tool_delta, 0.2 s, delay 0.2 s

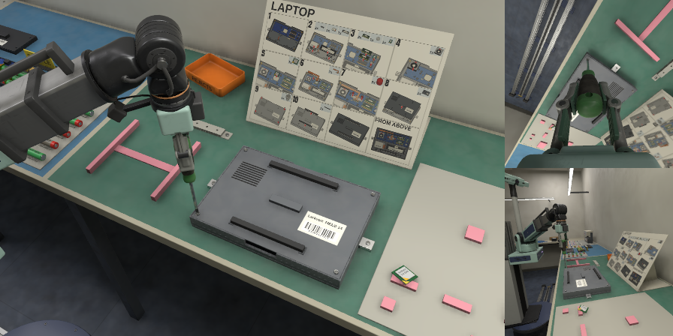R -156 616 597, 0 100 0, -15 0 99, 31. Base. Camera 820, -4 74 67, 100 6 0

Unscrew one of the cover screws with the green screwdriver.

R499496499500500635491 B500500500
